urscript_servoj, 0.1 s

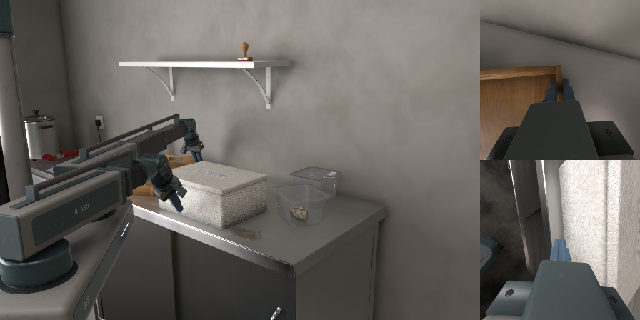R joints -68 18 56 1 -52 -61, 279 408 59, 22 57 -79, 71 46 53, 0. L joints 75 228 222 5 -64 -11, 321 1087 32, 19 40 -90, 91 -42 0, 11. Torso joints 659. Camera 423 -972 563, 5 97 -24, 100 -5 -2
servoj([-1.1883, 0.018, 0.056, 0.0154, -0.9092, -1.0712]) # right
rq_move(255) # right
servoj([1.3012, 0.228, 0.222, 0.0808, -1.1199, -0.1843]) # left
rq_move(220) # left
set_torso([0.659])

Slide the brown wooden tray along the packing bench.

rq_move(254) # right
servoj([1.2931, 0.218, 0.212, 0.1248, -1.1358, -0.2510]) # left
rq_move(254) # left
